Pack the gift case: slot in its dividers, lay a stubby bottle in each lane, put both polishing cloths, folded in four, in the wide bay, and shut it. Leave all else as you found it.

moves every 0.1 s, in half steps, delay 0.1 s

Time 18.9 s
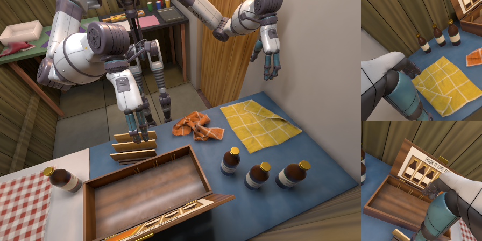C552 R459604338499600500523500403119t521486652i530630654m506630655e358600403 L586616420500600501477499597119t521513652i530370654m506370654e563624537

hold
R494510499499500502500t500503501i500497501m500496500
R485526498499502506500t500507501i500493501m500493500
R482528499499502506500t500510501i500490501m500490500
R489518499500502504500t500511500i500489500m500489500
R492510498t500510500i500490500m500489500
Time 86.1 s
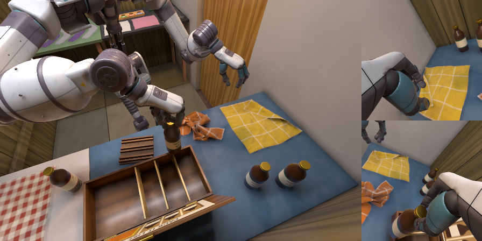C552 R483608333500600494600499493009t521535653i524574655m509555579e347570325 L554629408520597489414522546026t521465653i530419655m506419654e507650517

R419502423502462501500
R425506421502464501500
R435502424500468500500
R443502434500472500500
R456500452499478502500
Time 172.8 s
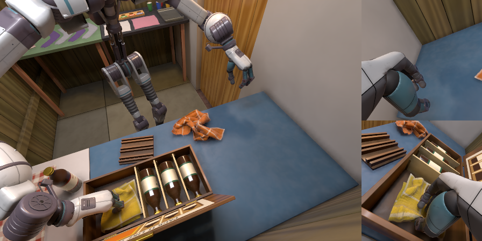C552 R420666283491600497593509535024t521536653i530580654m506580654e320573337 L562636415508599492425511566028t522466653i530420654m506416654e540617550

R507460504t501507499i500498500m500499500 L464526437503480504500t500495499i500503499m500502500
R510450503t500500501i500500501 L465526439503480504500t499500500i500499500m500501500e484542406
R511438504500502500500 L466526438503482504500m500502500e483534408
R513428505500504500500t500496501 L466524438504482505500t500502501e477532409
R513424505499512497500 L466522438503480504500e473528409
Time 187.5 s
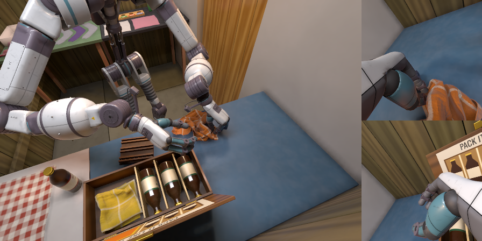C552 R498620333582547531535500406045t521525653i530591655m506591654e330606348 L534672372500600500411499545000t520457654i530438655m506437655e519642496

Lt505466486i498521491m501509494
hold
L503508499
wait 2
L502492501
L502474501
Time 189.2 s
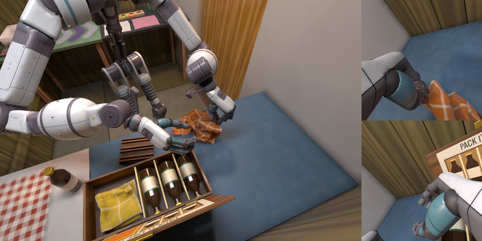C552 R499620333582547531535500406045t521525653i530591655m506591654e330606348 L536651370500600500411500545000t521455654i531440654m506439653e524637489

L503484499
L506462497
L510438490500502500500
L515422485500506500500
L519412483502510501500e534460464
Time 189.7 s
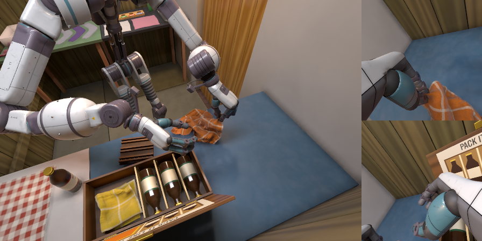C552 R499619333582547531535500406045t521525653i530591655m506591654e330606348 L538641369500600500411500546000t521455654i531440654m506439653e526635486

L525408480502514501500e538452464
L529408477500518500500e539452467
L531410474500522500500
L531412474500524500500
L532408472500524500500
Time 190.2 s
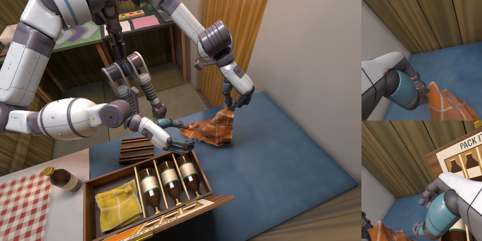C552 R499620333582547531535500406045t521525653i530591655m506591654e330606348 L545617363500600501420499559000t521455654i531440654m506439653e535622476

L531410474500524500500
L531412474500524500500
L533412475498522499500
L534412473498522499500e530438471
L531414474497522501500e527436472
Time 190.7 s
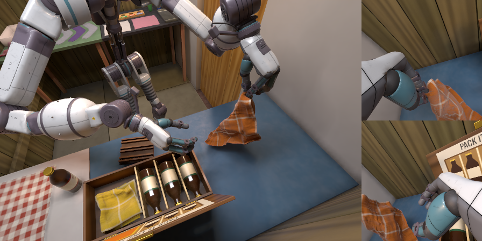C552 R499620333582547531535500406045t521525653i530591655m506591654e330606348 L554592355501600501435500576000t520455654i531440654m506439653e543607467

L529420477499520502500
L521440482500516500500
L514460487498510499500
L507480495
L503492499
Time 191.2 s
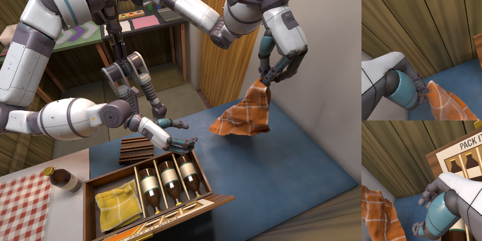C552 R499620333582547531535500406045t521525653i530591655m506591654e330606348 L559576350500600500446500584000t520455654i531440654m506439653e548594460

L500502500500500500500
hold
L500500500
hold
hold
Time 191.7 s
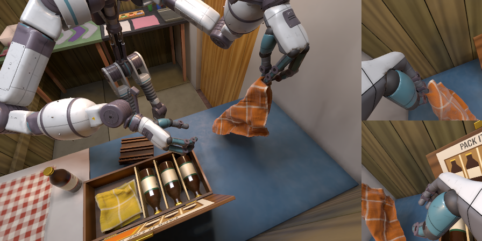C552 R499620333582547531535500406045t521525653i530591655m506591654e330606348 L560575350500600500446500584000t520455654i531440654m506439653e549593460

hold
hold
hold
hold
hold
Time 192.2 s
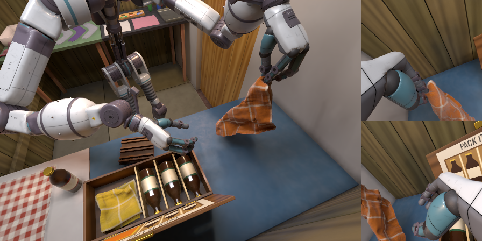C552 R499620333582547531535500406045t521525653i530591655m506591654e330606348 L560576350500600500446500584000t520455654i531440654m506439653e549593460

hold
hold
hold
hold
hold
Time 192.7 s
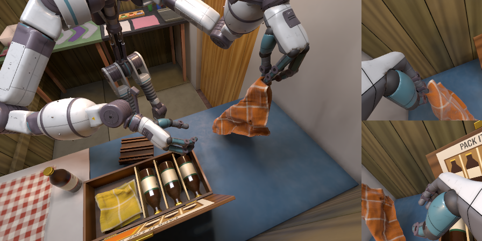C552 R499620333582547531535500406045t521525653i530591655m506591654e330606348 L560576350500600500446500584000t520455654i531440654m506439653e549593460

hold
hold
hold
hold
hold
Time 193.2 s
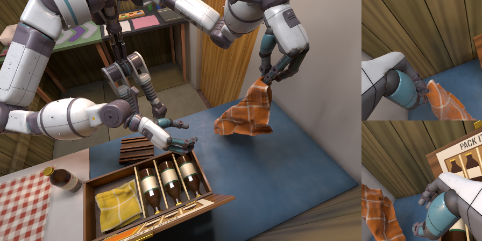C552 R499620333582547531535500406045t521525653i530591655m506591654e330606348 L560576350500600500446500584000t520455654i531440654m506439653e549593460

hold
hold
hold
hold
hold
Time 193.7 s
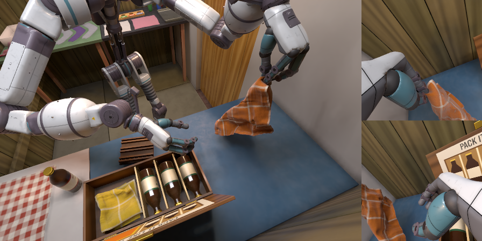C552 R499620333582547531535500406045t521525653i530591655m506591654e330606348 L560576350500600500446500584000t520455654i531440654m506439653e549593460

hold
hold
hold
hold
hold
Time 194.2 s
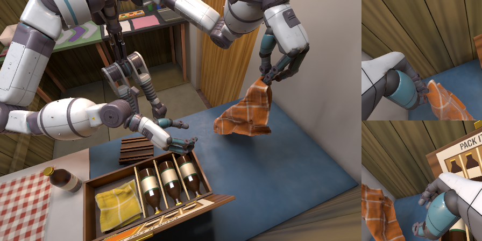C552 R499620333582547531535500406045t521525653i530591655m506591654e330606348 L560576350500600500446500584000t520455654i531440654m506439653e549593460

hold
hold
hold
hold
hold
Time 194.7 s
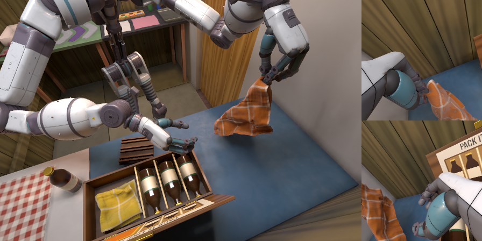C552 R499620333582547531535500406045t521525653i530591655m506591654e330606348 L560576350500600500446500584000t520455654i531440654m506439653e549593460

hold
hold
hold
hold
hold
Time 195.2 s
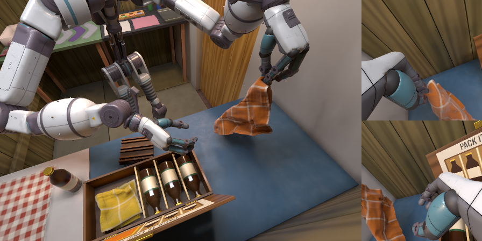C552 R499620333582547531535500406045t521525653i530591655m506591654e330606348 L560576350500600500446500584000t520455654i531440654m506439653e549593460

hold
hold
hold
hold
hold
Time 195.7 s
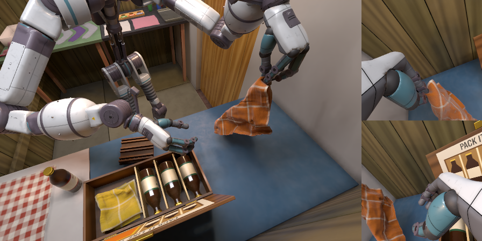C552 R499620333582547531535500406045t521525653i530591655m506591654e330606348 L560576350500600500446500584000t520455654i531440654m506439653e549593460

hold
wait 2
R503498499 L500500500500508500500
R505496498500498500500 L500500500499516497500
R507496499500496500500 L502502501498524495500
R509496500 L502504501498528495500
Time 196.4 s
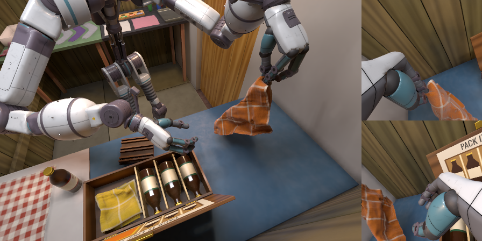C552 R499619333582547532536500407045t521525653i530591655m506591654e331606348 L560575350501600500451501587000t520455654i531440654m506439653e549593461

R511496501499496502500 L502504501497532496500
R513494501499494502500 L501502498497534496500
R515492497500494500500 L501502498498536495500
R514494499500494500500 L503502499498536495500t505468487
R517492498499492502500 L503502499497536496500
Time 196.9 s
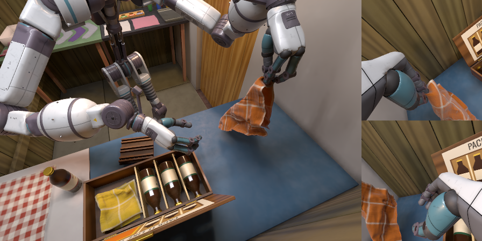C552 R502618333580548535540500408045t521525653i530591655m506591654e334604345 L560576350506600497479504598000t520455654i531440654m506439653e551593465

R520490497499492502500 L502502501497536496500
R523490499499490502500 L502502501498536495500
R523490499499490502500 L503504499498534495500
R523488497499490502500e523474476 L503502499498534495500
R523490499499490502500e522474478 L500504500498536495500
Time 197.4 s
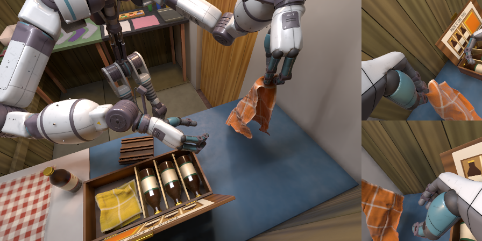C552 R508615333577549541547500412045t521525653i530591655m506591654e339600340 L561577350509599493513506599000t520455654i531440654m506439653e552592467

R523488499499490502500 L502504501498536495500
R523488499499490502500 L502502501498536495500
R523490499499490502500 L503504499500536496500
R524490498499490502500 L503502499500536496500
R523488497499492502500 L503502499498534495500
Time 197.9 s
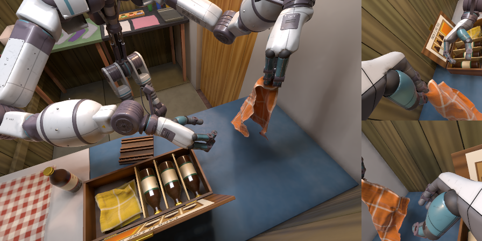C552 R514613333572551548556500417045t521525653i530591655m506591654e346594335 L561578350511599488545506589000t520454654i531440654m506439653e553590466

R522488498499492502500 L503502499497534496500
R521490500499490502500 L502504501498536495500
R521490500499492502500 L502502501498536495500
R519490499500494500500 L503502499500536496500
R517492498500494500500 L503502499500536496500
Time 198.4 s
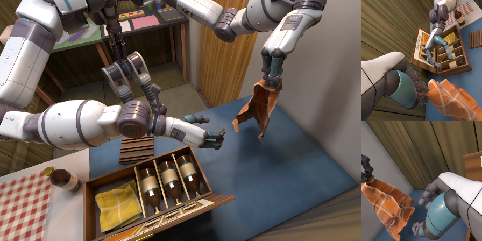C552 R520610333567552553562500422045t521525653i530591655m506591654e352590331 L562578350511598482572505569000t520454654i531440654m506439653e553586463

R513492498499494502500 L503502499498534495500
R512494500499494502500 L503502499498534495500
R510496499 L502502501498532495500
R507496499500496500500 L500502500500530496500
R507496499 L501502498500524496500
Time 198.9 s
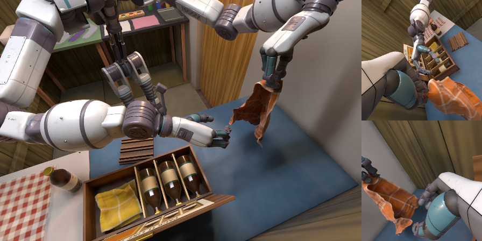C552 R523608333563553556566500425045t521525653i530591655m506591654e357588329 L563579349509597477590502543000t519454654i531441654m506438653e553581458

R507496499 L501500498500518496500e506478497
Re505494496
hold
hold
hold
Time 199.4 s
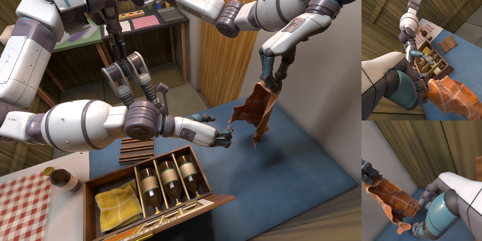C552 R525608333562553557567500426045t521525653i530591655m506591654e358587328 L563579349508597475595500530000t519454654i531441654m506438653e553578457

L500500500
hold
hold
hold
hold
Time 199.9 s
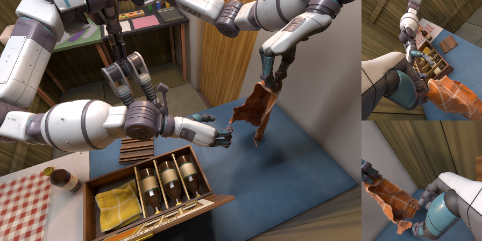C552 R524608333563553557567500426045t521525653i530591655m506591654e358587328 L563579349508597475595500530000t519454654i531441654m506438653e553578457

hold
hold
hold
hold
hold
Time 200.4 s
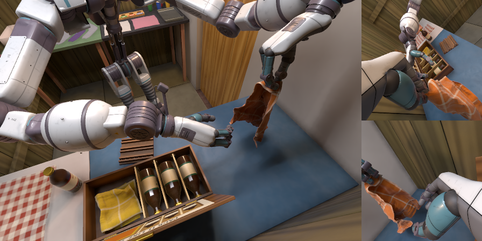C552 R524608333563553557567500426045t521525653i530591655m506591654e358587328 L563579349508597475595500530000t519454654i531441654m506438653e553578457

hold
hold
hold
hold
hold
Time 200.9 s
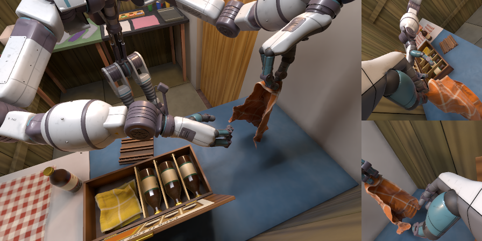C552 R524608333563553557567500426045t521525653i530591655m506591654e358587328 L563579349508597475595500530000t519454654i531441654m506438653e553578457

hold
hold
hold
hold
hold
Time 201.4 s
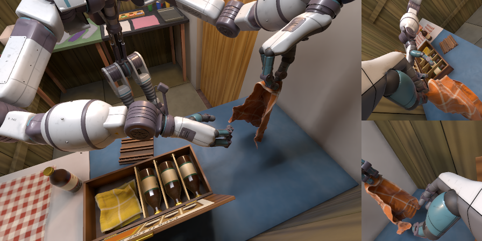C552 R524608333563553557567500426045t521525653i530591655m506591654e358587328 L563579349508597475595500530000t519454654i531441654m506438653e553578457

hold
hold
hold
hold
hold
R502502501500498500500t500501500i500499500
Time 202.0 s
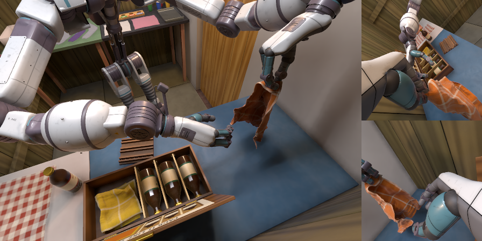C552 R524608333563553557567500426045t521525653i530591655m506591654e358587328 L563579349508597475595500530000t519454654i531441654m506438653e553578457

R513508505500492500500t500505500i500495500m500496500
R526518510500486500500i500497500m500499500
R544532520500478500500t501511498i500493499m500496499
R556544527500474500500t500501500i500499500m500498500
R553542532500478500500t500504499i500496499
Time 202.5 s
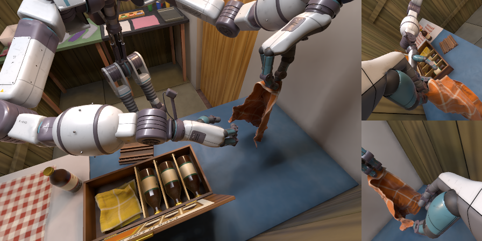C552 R531613337554553565577501436033t522533653i530585654m506588654e365588328 L563579349508597476595500530000t519454654i531441654m506438653e553578457

R545536534498484499500t499496501i500502501
R532530534i500501500
R522526531500498500500
R517522528
R516518525e515502502
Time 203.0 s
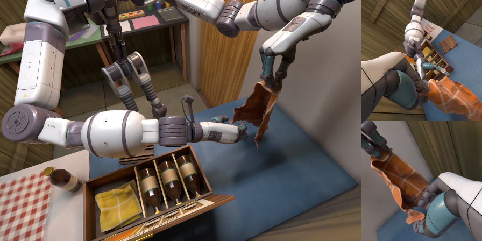C552 R540622345547553570583500444036t521530653i530586654m506586654e378596330 L563579349508597475595500530000t519454654i531441654m506438653e553578457

R510510515
hold
hold
hold
R500500500
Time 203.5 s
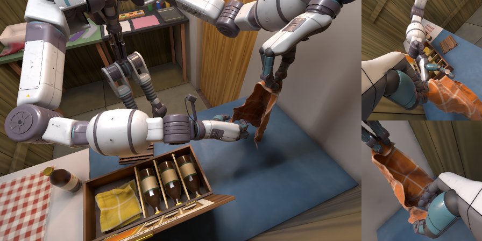C552 R542624348548553570583500444036t521530653i530586654m506586654e380596331 L563579349508597476595500530000t519454654i531441654m506438653e553578457

hold
hold
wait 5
R501498503t500501500m500499500
R502496505t500505500i500496500m500496500
R501496507t500506500m500495500
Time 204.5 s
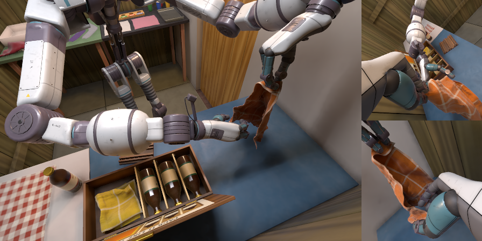C552 R542623348548553570583500444036t521530653i530586654m506586654e380596331 L563579349508597475595500530000t519454654i531441654m506438653e553578457

R501496507i500496500m500495500
R500498504t500504500i500495500m500495500
Rt500504500m500495500
Rt500504500i500495500m500495500
Rt500505500i500495500m500495500
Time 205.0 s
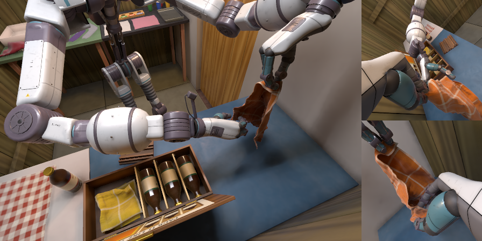C552 R542623350548553570583500444022t521537653i530579655m506579654e380596331 L563579349508597475595500530000t519454654i531441654m506438653e553578457

Rt500505500i500495500m500495500
Rt500505500i500495500m500495500
Rt500505500i500495500m500495500
Rt500505500i500495500m500495500
Rt500505500i500495500m500495500
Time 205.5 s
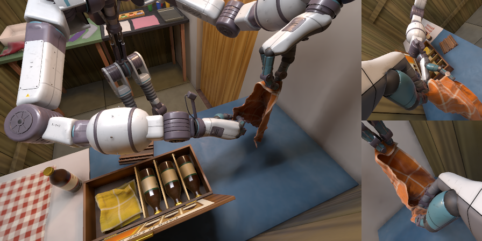C552 R542623350548553570583500444007t522544653i530572655m506571655e380596331 L563579349508597475595500530000t519454654i531441654m506438653e553578457

Rt500505500i500495500m500495500
Rt500505500i500495500m500494500
Rt499505500i500494500m500494500
Rt499507499i500493499
Rt501512496i500492497m500497498
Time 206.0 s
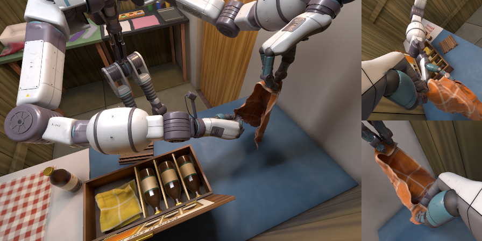C552 R542623350548553570583500444000t522549654i530567656m506564655e380596331 L563579349508597475595500530000t519454654i531441654m506438653e553578457

Rt502524492i499484494m501492496
Rt504534486i498478490m501489494
Rt504533486i498477490
hold
hold
